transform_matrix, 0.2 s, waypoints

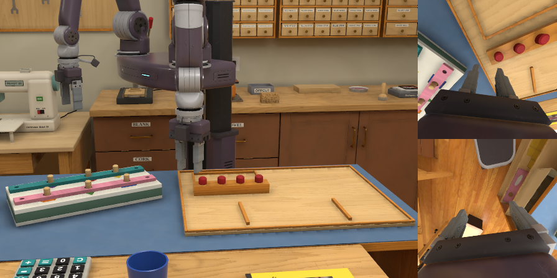R 324 -132 167, 0 0 -100, 0 100 0, 94. L 246 455 89, 1 0 -100, -43 90 0, 38. Base. Camera 925 1455 501, -57 -77 -27, -80 59 0
right matrix: -1.000 0.000 -0.002 0.324 0.000 1.000 -0.001 -0.132 0.002 -0.001 -1.000 0.167; gripper: 0.094
left matrix: -0.904 -0.428 0.006 0.246 -0.428 0.904 0.002 0.455 -0.006 -0.001 -1.000 0.089; gripper: 0.038
base: 0.000 0.000 0.000

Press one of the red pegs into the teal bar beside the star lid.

right matrix: -1.000 0.000 -0.001 0.323 0.000 1.000 -0.001 -0.132 0.001 -0.001 -1.000 0.167
left matrix: -0.867 -0.498 -0.007 0.216 -0.498 0.867 -0.001 0.462 0.006 0.002 -1.000 0.079; gripper: 0.039
